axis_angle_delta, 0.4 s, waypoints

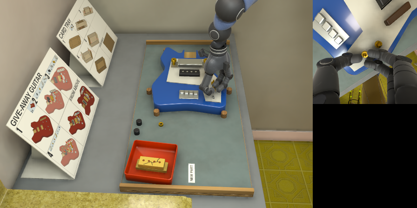R 669 -251 62, -1 0 -100, -48 -88 0, 7, tips 0 -17 158, 15 15 160, -15 9 159. Base. Camera 490 762 911, 29 -68 -67, -93 -35 -5

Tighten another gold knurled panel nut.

position: 0.4 0.4 0.0; rotation: -0.01 0.00 -1.00 41.5; gripper: 0.0; thumb: 0.0 0.6 -0.3; index: 0.0 -0.6 -0.2; middle: 0.0 -0.2 -0.2
base: 0.0 0.0 0.0
